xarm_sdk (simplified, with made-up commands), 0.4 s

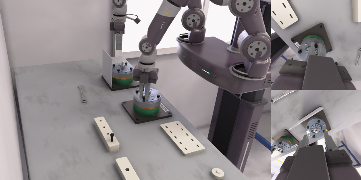R 348 -379 1053, 0 0 -100, -33 -94 0, 56. L 364 -36 953, -1 0 -100, 80 -60 0, 12. Base. Camera 844 872 1527, -38 -79 -47, -91 41 6
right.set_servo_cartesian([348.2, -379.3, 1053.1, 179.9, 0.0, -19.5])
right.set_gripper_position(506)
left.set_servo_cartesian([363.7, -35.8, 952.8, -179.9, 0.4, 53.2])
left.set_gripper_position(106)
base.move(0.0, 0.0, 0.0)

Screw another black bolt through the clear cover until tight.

right.set_servo_cartesian([348.0, -379.3, 1053.1, 180.0, 0.0, -19.5])
left.set_servo_cartesian([363.0, -35.7, 952.1, -180.2, 0.2, 1.5])
left.set_gripper_position(0)
base.move(0.1, -0.2, 0.0)
